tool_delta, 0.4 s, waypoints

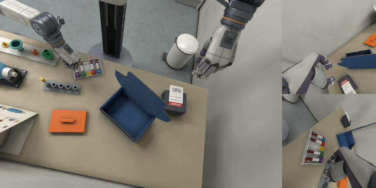R -221 736 366, -24 92 -30, 95 16 -25, 10, tips 15 29 124, 15 65 125, 7 44 74, -10 40 66, -22 39 60. L 256 398 238, 0 100 0, 21 0 98, 30, tips 15 -24 124, 24 -69 125, 7 -70 125, -10 -40 66, -21 -39 60. Camera 1612, 17 93 32, 98 -18 0

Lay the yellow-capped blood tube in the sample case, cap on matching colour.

R465451532507454531501t500500500i499500500m500500500r500501499l500500500 L500500500500500500500t500500499i500501500m500500500r500500500l500500499
